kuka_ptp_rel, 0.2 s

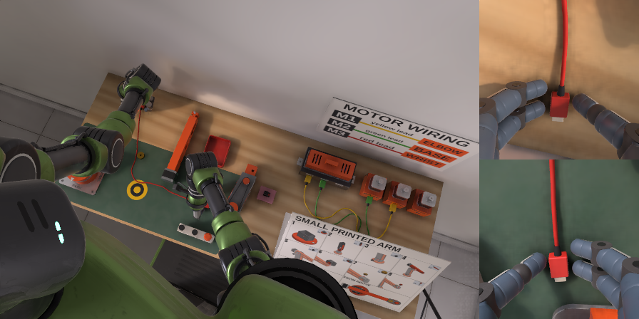R joints -49 7 60 24 -99 39, 265 50 17, 1 -4 -100, 99 13 0, 24, tips 0 -21 145, 12 19 147, -12 20 147. L joints 16 18 45 -44 -69 -68, 491 409 18, 4 1 -100, -31 95 0, 25, tips 0 22 146, 12 -20 147, -12 -21 146. Torso joints 816. Base. Camera 117 -157 1285, 25 12 -96, 41 -91 -1

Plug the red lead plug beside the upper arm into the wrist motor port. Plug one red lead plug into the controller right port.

R: PTP_REL {A1 0.03, A2 0.40, A3 -0.88, A4 -0.03, A5 0.38, A6 -0.21}
R: GRIP(24.7)
L: PTP_REL {A1 0.01, A2 0.52, A3 -1.14, A4 -0.15, A5 0.42, A6 0.42}
L: GRIP(25.2)
